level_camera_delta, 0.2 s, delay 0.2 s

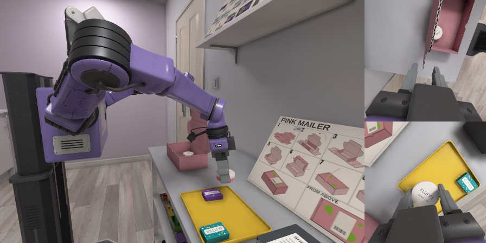R 136 255 519, 21 98 -6, -23 -1 -97, 57. L 36 131 1052, 4 99 -13, -95 0 -33, 35. Base. Camera 362, 0 16 99, 100 0 0

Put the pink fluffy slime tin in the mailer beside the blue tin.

R469497610501463500494 L500500500 B500500500
